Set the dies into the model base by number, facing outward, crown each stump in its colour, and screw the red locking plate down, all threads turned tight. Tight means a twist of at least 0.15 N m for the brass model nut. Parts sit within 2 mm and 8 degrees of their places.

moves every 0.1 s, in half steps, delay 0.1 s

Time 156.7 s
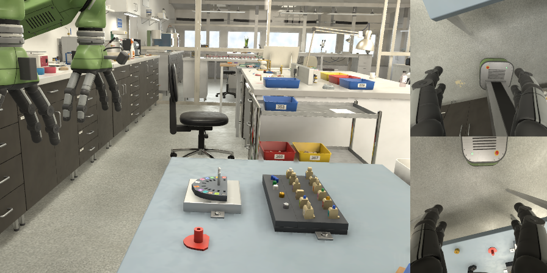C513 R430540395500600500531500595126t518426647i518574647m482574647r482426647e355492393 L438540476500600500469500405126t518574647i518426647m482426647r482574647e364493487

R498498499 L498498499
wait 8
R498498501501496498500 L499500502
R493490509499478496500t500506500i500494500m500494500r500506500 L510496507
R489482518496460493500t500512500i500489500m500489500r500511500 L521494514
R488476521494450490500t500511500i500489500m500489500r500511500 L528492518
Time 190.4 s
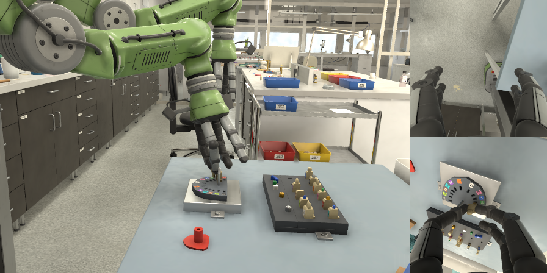C513 R511560441526595480478526594009t518476646i518501640m482508646r482401632e443500397 L514535527500600500509500400126t518574647i518426647m482426647r482574647e446489495

R499504498
R498506499498500499500
R498508499496500499500
R498506501494500498500
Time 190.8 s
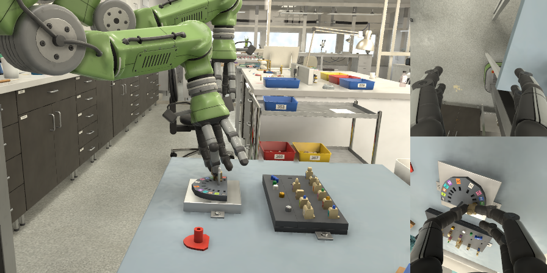C513 R511561441525595480478526594009t518476646i518501640m482508646r482401632e443500397 L514535527500600500509500400126t518574647i518426647m482426647r482574647e446489495

R498504501493500496500
R498504501
R498504499496500499500
hold
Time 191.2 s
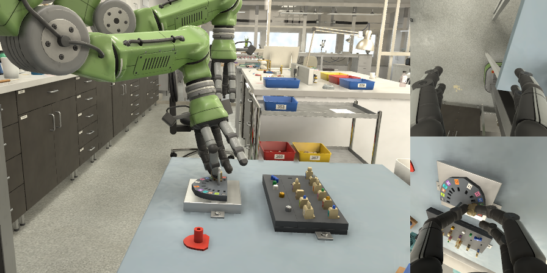C513 R511562442527593476478530593009t518475646i518501640m482508646r482401632e444500398 L514535527500600500509500400126t518574647i518426647m482426647r482574647e446489495

hold
Rt500495500i500505504
Rt500492500i500506504
Rt500490500i500507504
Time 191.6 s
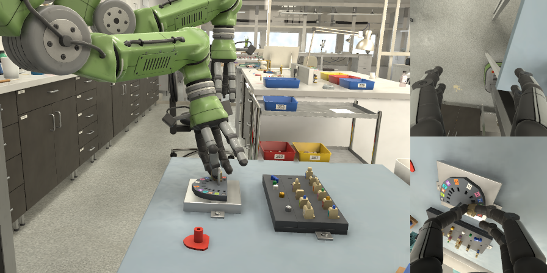C513 R511562442527593475478531592011t518475646i518501640m482508646r482401632e444500399 L514535527500600500509500400126t518574647i518426647m482426647r482574647e446489495

Rt500496500i500504503
Rt500501500i500500501
Rt500506501i500498501
Rt500505501i500496500
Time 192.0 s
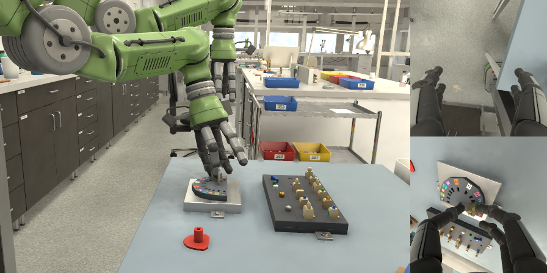C513 R511562442527593475478531592021t518468646i518506644m482508646r482401632e444500399 L514535527500600500509500400126t518574647i518426647m482426647r482574647e446489495

Rt500502500i500495499
hold
Ri500500499
Ri500503500
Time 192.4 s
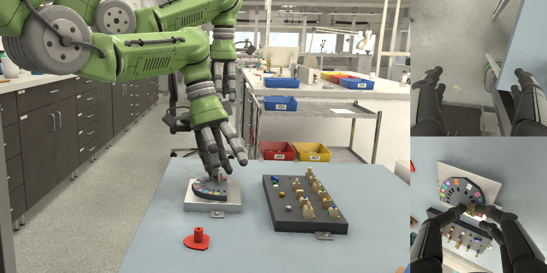C513 R511563442527593475478531592014t518472646i518502644m482508646r482401632e444500399 L514535527500600500509500400126t518574647i518426647m482426647r482574647e446489495

Ri500505500
Ri500503500
R498496499t500499500i500501500
R498480499
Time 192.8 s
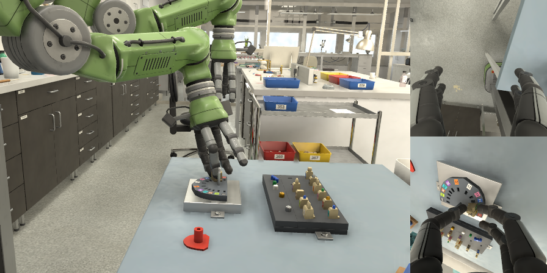C513 R511562442527593475478531592018t518472646i518505643m482508646r482401632e444500399 L514535527500600500509500400126t518574647i518426647m482426647r482574647e446489495

R498460499500498500500i500499501
R506448502500488500500
R516446502501476502500
R531462507501466502500
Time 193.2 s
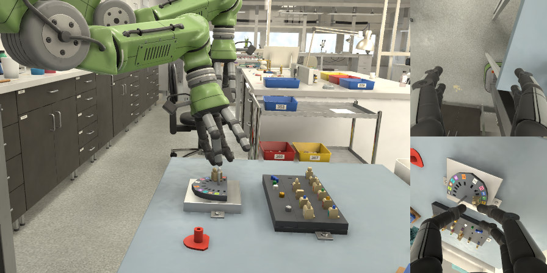C513 R512555442528593477473531591018t518471646i518505644m482508646r482401632e444499398 L514535527500600500509500400126t518574647i518426647m482426647r482574647e446489495

R545480511501462502500
R553494513501460502500
R554496513503460503500
R553500511503460503500
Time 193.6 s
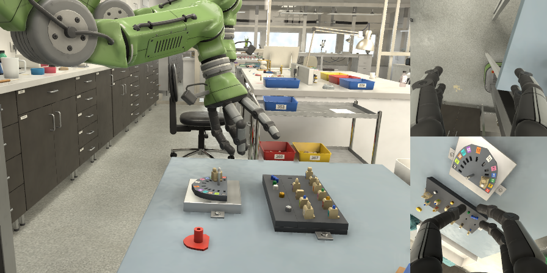C513 R522551445531594486449529581018t518471646i518504644m482508646r482401632e447497400 L514535527500600500509500400126t518574647i518426647m482426647r482574647e446489495

R553500511503462503500
R553500511503462503500
R553498513503460503500
R553498511504460501500
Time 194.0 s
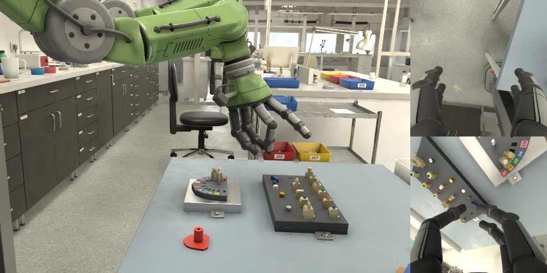C513 R533551448530595496428526564018t518471646i518504644m482508646r482401632e453496402 L514535527500600500509500400126t518574647i518426647m482426647r482574647e446489495

R553500511504460501500
R553498511503460503500
R551500510501460502500
R552500508503460503500
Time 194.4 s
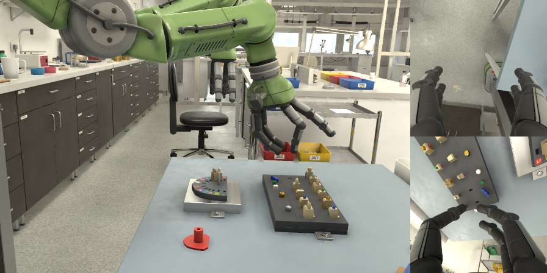C513 R545551451528596506412523541018t518471646i518504644m482508646r482401632e461494404 L514535527500600500509500400126t518574647i518426647m482426647r482574647e446489494

R550504508503462503500
R542516508504462501500
R529532506504462501500
R515546500502472501500
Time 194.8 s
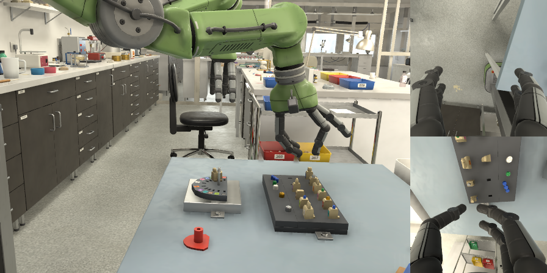C513 R554554453523596515403520516018t518471646i518504644m482508646r482401632e471491407 L514535527500600500509500400126t518574647i518426647m482426647r482574647e446489494

R504548499502486501500
R497544497
R499528498
R497516497
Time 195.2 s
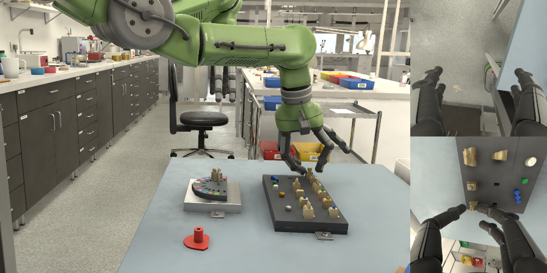C513 R556564453520596518402519506018t518471646i518504644m482508646r482401632e475491407 L514535527500600500509500400126t518574647i518426647m482426647r482574647e446489494

hold
hold
hold
Rt500505500i500495496
hold
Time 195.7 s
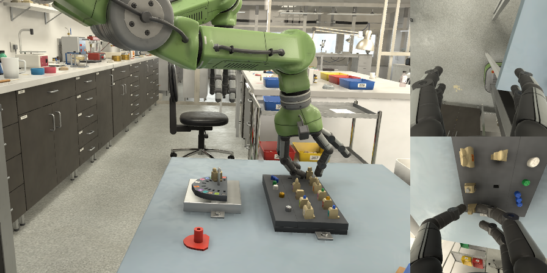C513 R556565453520596518402519507018t518471646i518504644m482508646r482401632e475491407 L514535527500600500509500400126t518574647i518426647m482426647r482574647e446489494

hold
Rt500504500i500496497
R498498499t500506500i500494496
Rt500508500i500493495
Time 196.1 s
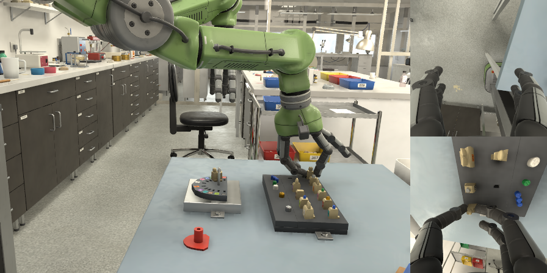C513 R556565453520596518402520507011t518474647i518501641m482508646r482401632e475491407 L514535527500600500509500400126t518574647i518426647m482426647r482574647e446489494

Rt500509499i500492495
Rt500510498i500491495
Rt500510496i500490495
hold
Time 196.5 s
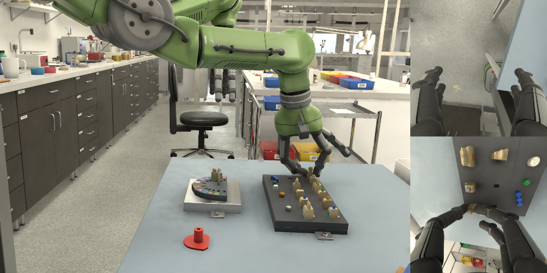C513 R556565453521596518402520507009t518475648i518500640m482508646r482401632e475491407 L514535527500600500509500400126t518574647i518426647m482426647r482574647e446489494

hold
R499482498
R499462498
R498440499500510500500
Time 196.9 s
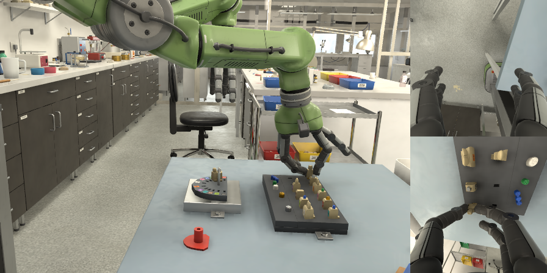C513 R556563453521596518402520507009t518476647i518500640m482508646r482401632e475491407 L514535527500600500509500400126t518574647i518426647m482426647r482574647e446489494

R492432500498520499500e489482501
R473440494499530498500
R449458490499536498500
R431478487498540499500
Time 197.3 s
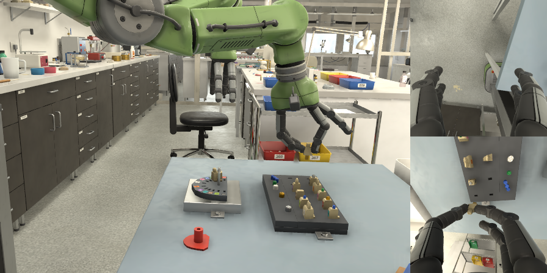C513 R553551453524596514405521522009t518476647i518500641m482508646r482401632e471489407 L514535527500600500509500400126t518574647i518426647m482426647r482574647e446489494

R424492483498540499500
R422500482498540499500
R422502482498538499500
R422502480500540500500
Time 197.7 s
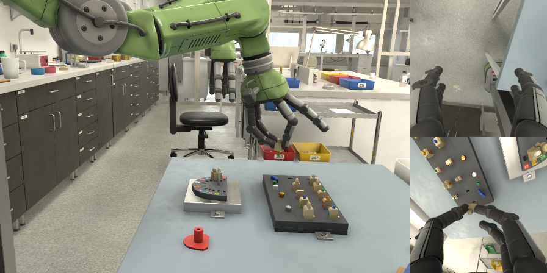C513 R538549450528596506415522547009t518476647i518500641m482508646r482401632e458494403 L514535527500600500509500400126t518574647i518426647m482426647r482574647e446489495

R422502480500540500500
R422500480499538498500
R422500480498538499500
R423504478498540499500
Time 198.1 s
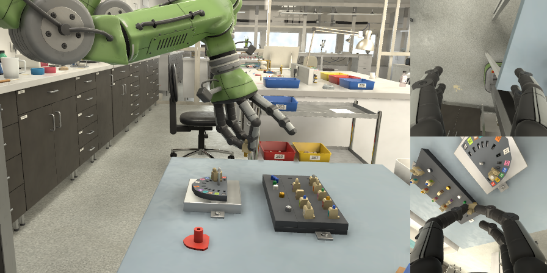C513 R522549446530595497431524568009t518476647i518501641m482508646r482401632e447497397 L514535527500600500509500400126t518574647i518426647m482426647r482574647e446489495

R429506480498538499500
R444518484498534499500
R462530487498528499500
R481532493498520499500
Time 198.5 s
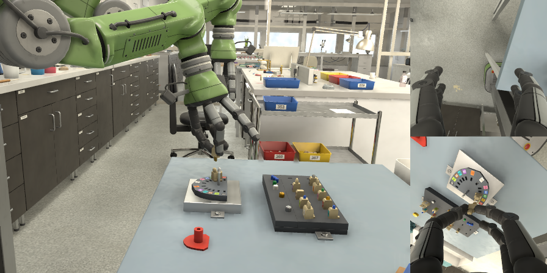C513 R509551442529595489451525584009t518476647i518501641m482508646r482401632e439498392 L514535527500600500509500400126t518574647i518426647m482426647r482574647e446489495

R494526498500510500500
R500514500
hold
hold
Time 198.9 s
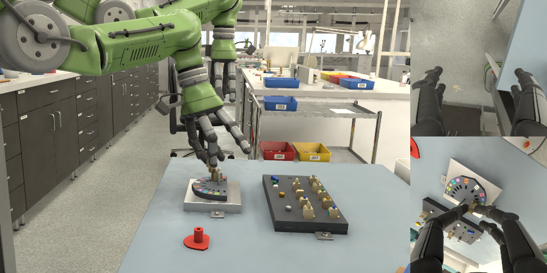C513 R508556442529595487457525587009t518476647i518501641m482508646r482401632e439499392 L514535527500600500509500400126t518574647i518426647m482426647r482574647e446489495

R496498499500500500500
hold
hold
hold
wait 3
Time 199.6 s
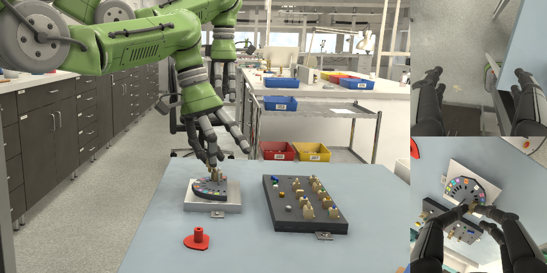C513 R508556442528595486457525587009t518476647i518501641m482508646r482401632e439499392 L514535527500600500509500400126t518574647i518426647m482426647r482574647e446489495

R499502498501504498500
R499506498499508498500
R499510498499508498500
R501510498
R501510496
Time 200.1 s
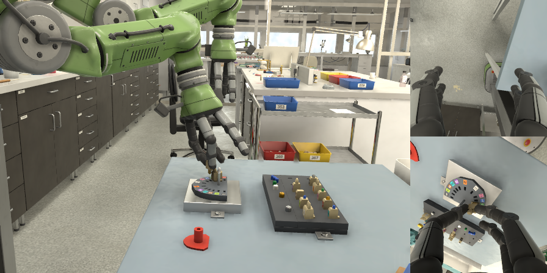C513 R508557441529594485461526588009t518476647i518501641m482508646r482401632e439500393 L514535527500600500509500400126t518574647i518426647m482426647r482574647e446489495

R501508496
R501506498
R501504498
R499504498
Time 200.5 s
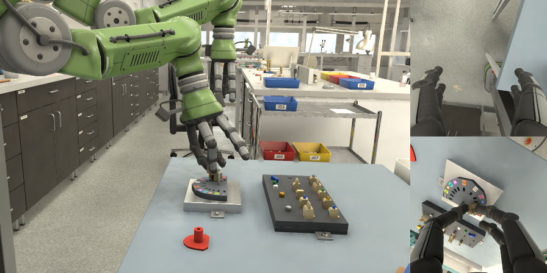C513 R509559441529594485461526588009t518476647i518501641m482508646r482401632e439500393 L514535527500600500509500400126t518574647i518426647m482426647r482574647e446489495

R498504499
R498506499498500499500
R498508499496500499500
R498508499495500496500
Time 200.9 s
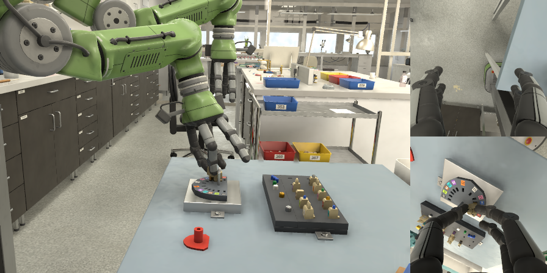C513 R509560441529594484461527588009t518476647i518501641m482508646r482401632e440500393 L514535527500600500509500400126t518574647i518426647m482426647r482574647e446489495

R498506501493500496500
R498506501495500496500
R498504501497500497500
hold
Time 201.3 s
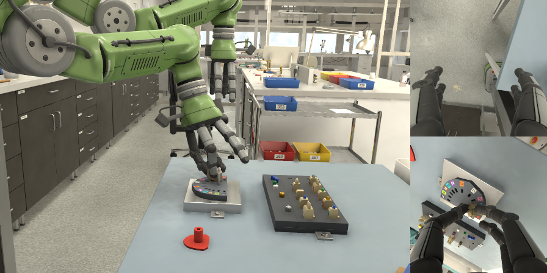C513 R509562441531593480462531587009t518476647i518501641m482508646r482401632e440501394 L514535527500600500509500400126t518574647i518426647m482426647r482574647e446489495

hold
Rt500494500i500504503
Rt500489500i500506504
Rt500486499i500507504
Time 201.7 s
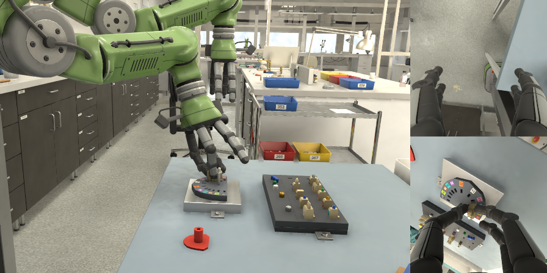C513 R509562442532593480462532587010t518475647i518501641m482508646r482401632e440501394 L514535527500600500509500400126t518574647i518426647m482426647r482574647e446489495

Rt500493500i500505503
Rt500502500i500500501
Rt500508501i500498499
Ri500496498
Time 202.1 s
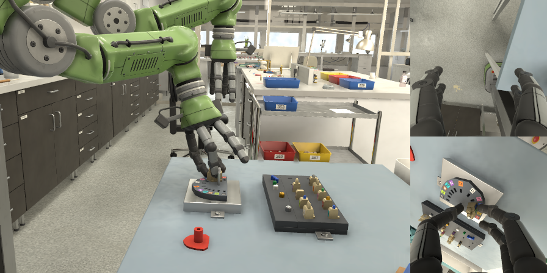C513 R509562442532593480462532587023t518467647i518506645m482508646r482401632e440501394 L514535527500600500509500400126t518574647i518426647m482426647r482574647e446489495

Rt500506500
Ri500499500
hold
Ri500501501
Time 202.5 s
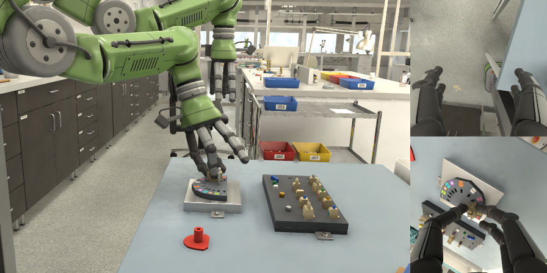C513 R509562442532593480462532587014t518474647i518503644m482508646r482401632e440501394 L514535527500600500509500400126t518574647i518426647m482426647r482574647e446489495

hold
R499496498
R499480498
R499460498500498500500
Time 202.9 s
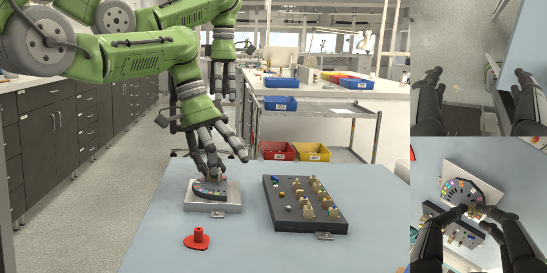C513 R509562441532593479462532587014t518474647i518504644m482508646r482401632e440501394 L514535527500600500509500400126t518574647i518426647m482426647r482574647e446489495

R507446491499488502500
R516446480501476502500
R530462467503466503500
R542482456501462504500e491490481
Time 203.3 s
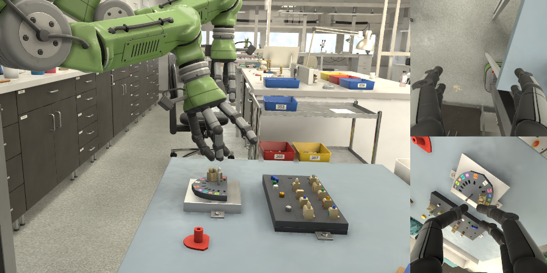C513 R511552439533593484452531582014t518474647i518504644m482508646r482401632e439499393 L514535527500600500509500400126t518574647i518426647m482426647r482574647e446489495

R548496449501462504500e494494484
R548500449503462503500e495498488
R548502449503462503500e498498491
R547500451501462502500
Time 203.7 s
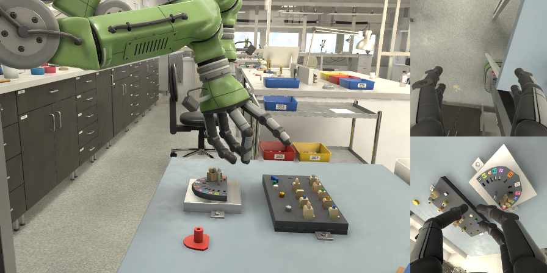C513 R521551430532594495430527566014t518474647i518504644m482508646r482401632e438498389 L514535527500600500509500400126t518574647i518426647m482426647r482574647e446489495

R548500449501462502500
R548500449501462502500
R546500449501462502500
R546500449501462502500
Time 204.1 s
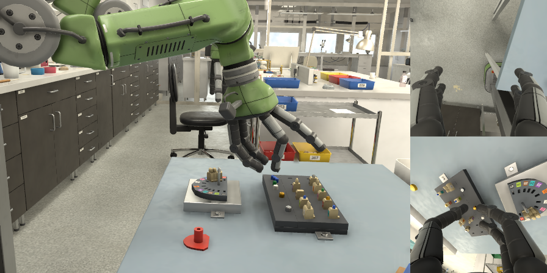C513 R531551420530595505414524545014t518474647i518504644m482508646r482401632e440497389 L514535527500600500509500400126t518574647i518426647m482426647r482574647e446489495

R546500449503462503500
R546504449503460505500
R538520455501460504500
R529536464501464502500
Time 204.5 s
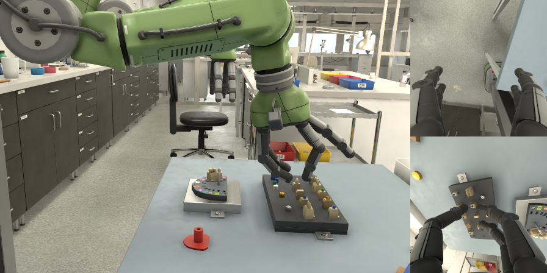C513 R541552410524596514404521520014t518474647i518504644m482508646r482401632e448496389 L514535527500600500509500400126t518574647i518426647m482426647r482574647e446489495

R514548481502476501500
R504550493500490500500
R498542499
R498526499
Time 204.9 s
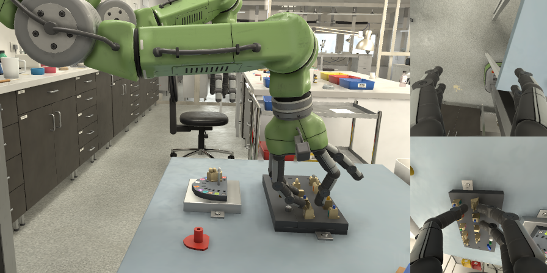C513 R544562406520596518402519506014t518474647i518504644m482508646r482401632e454496388 L514535527500600500509500400126t518574647i518426647m482426647r482574647e446489494

R498512499
R498504499
hold
hold
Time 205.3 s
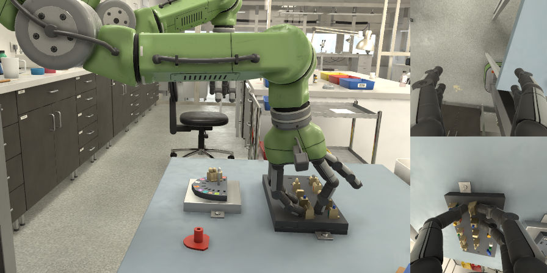C513 R544565406520596518402520507014t518474647i518504644m482508646r482401632e454497388 L514535527500600500509500400126t518574647i518426647m482426647r482574647e446489494

Rt500506500i500495496
Rt500504500
Ri500495496
Rt500503499i500494495
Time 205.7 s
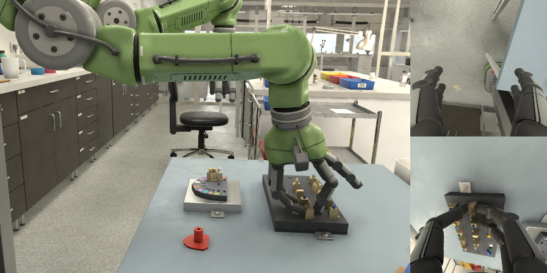C513 R544565406521596518402520507011t518476647i518502642m482508646r482401632e454497388 L514535527500600500509500400126t518574647i518426647m482426647r482574647e446489495

Rt500504498i500492494
Rt500506498i500490494
Rt500508497i500489493
Rt500509497i500490495
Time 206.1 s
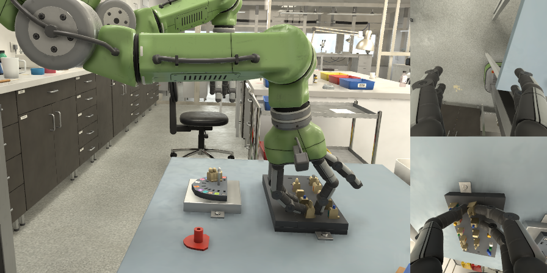C513 R544565406521596518402520507009t518475647i518500640m482508646r482401632e454497388 L514535527500600500509500400126t518574647i518426647m482426647r482574647e446489494

Rt500511497
hold
hold
R498484499
